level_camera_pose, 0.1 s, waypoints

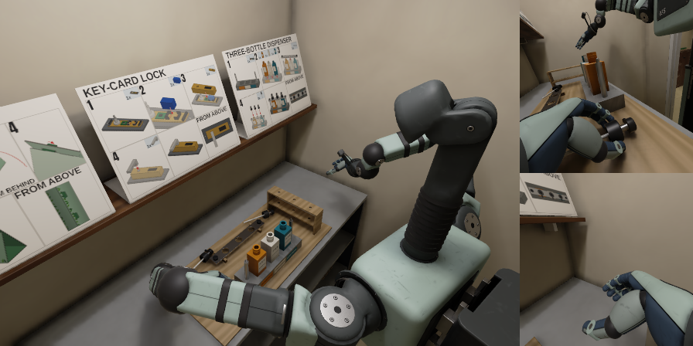R 273 637 969, -65 64 41, 53 -1 85, 55, tips 13 6 104, 17 73 106, 4 73 106, -10 73 103. L -117 838 561, 57 75 -33, -64 15 -76, 30, tips 13 -16 104, 20 -58 105, 5 -58 105, -9 -36 47. Base. Camera 866, -1 56 83, 100 1 0
R568659492435564541553499585055t500500500i500500500m500500500r500500500 L471709390557575467436515424030t500500500i500500500m500500500r500500500 B500500500

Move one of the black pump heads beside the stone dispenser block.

R567659492435565540552499585055i501500500r500499500 L470708391557575466436515424032t500501500i500498500m500498500r500500501
